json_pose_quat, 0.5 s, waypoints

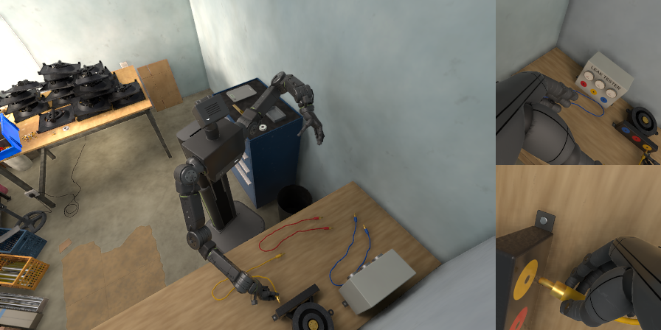R 648 -279 53, 71 62 -32, -14 -32 -94, 11, tips 13 27 105, 20 50 105, 5 50 105, -8 36 47, -18 35 43. L 444 227 559, 20 -82 -54, -83 -43 36, 81, tips 13 10 103, 18 -89 104, 3 -89 105, -11 -90 102, -24 -88 86. Base. Camera 777 -468 1296, -47 43 -77, 75 66 -8
{"right": {"position": [0.648, -0.279, 0.053], "rotation": [0.512, -0.762, 0.280, -0.280], "gripper": 0.011, "thumb": [0.013, 0.027, 0.105], "index": [0.020, 0.050, 0.105], "middle": [0.005, 0.050, 0.105], "ring": [-0.008, 0.036, 0.047], "little": [-0.018, 0.035, 0.043]}, "left": {"position": [0.444, 0.227, 0.559], "rotation": [0.372, 0.790, -0.380, 0.306], "gripper": 0.081, "thumb": [0.013, 0.010, 0.103], "index": [0.018, -0.089, 0.104], "middle": [0.003, -0.089, 0.105], "ring": [-0.011, -0.090, 0.102], "little": [-0.024, -0.088, 0.086]}, "base": [0.000, 0.000, 0.000]}

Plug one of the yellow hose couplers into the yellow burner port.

{"right": {"position": [0.653, -0.279, 0.053], "rotation": [0.523, -0.773, 0.252, -0.256], "gripper": 0.000, "thumb": [0.015, 0.043, 0.100], "index": [0.018, 0.042, 0.102], "middle": [0.005, 0.044, 0.102], "ring": [-0.009, 0.035, 0.047]}, "left": {"position": [0.443, 0.227, 0.560], "rotation": [0.372, 0.789, -0.381, 0.306]}}
